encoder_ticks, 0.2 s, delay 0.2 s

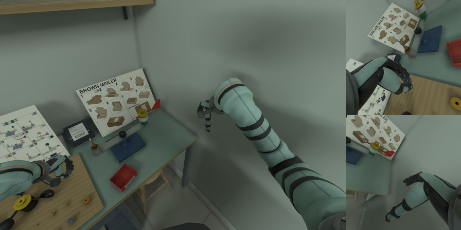R joints 37 37 -13 126 88 -142 97, 452 -215 302, -1 0 -100, 100 -2 -1, 81, tips 13 -10 103, 18 89 104, 3 90 105. L joints 15 72 -31 119 56 -64 64, 425 331 146, 1 0 -100, -100 8 -1, 15, tips 12 -22 104, 20 -50 105, 5 -50 105. Torso joints 329. Base. Camera 100 -16 685, 71 -15 -68, -20 -98 1
2464,2469,1902,3482,3054,428,3153,81,13,-10,103,18,89,104,3,90,105,2218,2864,1699,3400,2688,1321,2779,15,12,-22,104,20,-50,105,5,-50,105,329,0,0,2048

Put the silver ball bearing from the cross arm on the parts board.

2464,2468,1901,3481,3053,428,3152,81,13,-10,103,18,89,104,3,90,105,2030,2892,1728,3401,2539,1484,2755,0,13,-30,102,19,-45,104,5,-46,103,329,0,0,2048
